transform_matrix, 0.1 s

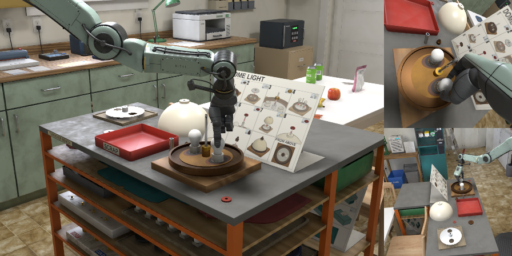R 675 -201 111, -10 -24 -97, 38 89 -26, 22, tips 20 28 149, 20 83 150, 8 54 75, -14 52 67. Base. Camera 147 -1456 606, 32 90 -31, 94 -34 -1
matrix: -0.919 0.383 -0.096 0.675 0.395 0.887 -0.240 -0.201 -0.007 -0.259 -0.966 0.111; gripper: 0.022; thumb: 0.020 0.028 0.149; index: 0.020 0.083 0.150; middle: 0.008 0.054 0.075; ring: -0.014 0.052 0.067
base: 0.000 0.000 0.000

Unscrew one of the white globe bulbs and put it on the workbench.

matrix: -0.969 0.238 -0.066 0.675 0.246 0.936 -0.250 -0.201 0.002 -0.258 -0.966 0.112; gripper: 0.007; thumb: 0.020 0.034 0.148; index: 0.021 0.077 0.149; middle: 0.008 0.054 0.076
base: 0.000 0.000 -0.001
